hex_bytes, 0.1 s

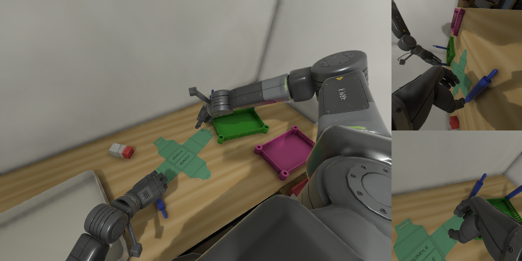R 13 581 569, -42 91 -5, 22 15 96, 40, tips 15 19 124, 21 74 126, 4 74 126, -13 75 121, -27 77 110. L -148 617 282, -20 81 56, -85 14 -50, 40, tips 15 -20 124, 21 -74 125, 4 -74 125, -12 -75 122, -27 -77 109. Base. Head -36 48. Camera 695, 0 74 67, 100 0 0

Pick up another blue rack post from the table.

8008008008008008009488008008008008008008008008008008008008008008008357F38347F87DB818954800800800800800800800800800800800800800800800800800800800800
